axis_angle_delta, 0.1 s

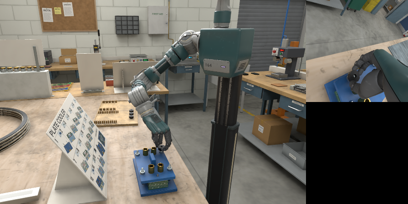R 464 -5 89, 2 2 -100, -7 100 2, 21, tips 15 32 123, 24 69 125, 6 66 124, -10 40 60, -21 40 54. Base. Camera 1042 529 545, -67 -67 -32, -71 71 0

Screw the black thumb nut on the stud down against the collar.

position: 0.0 0.0 0.1; rotation: 0.02 0.02 -1.00 26.5; gripper: 0.5; thumb: 0.1 1.2 -0.4; index: -0.2 -0.9 -0.2; middle: 0.0 -0.5 -0.2; ring: 0.0 0.1 -0.2; little: 0.0 0.1 -0.2
base: 0.0 0.0 0.0
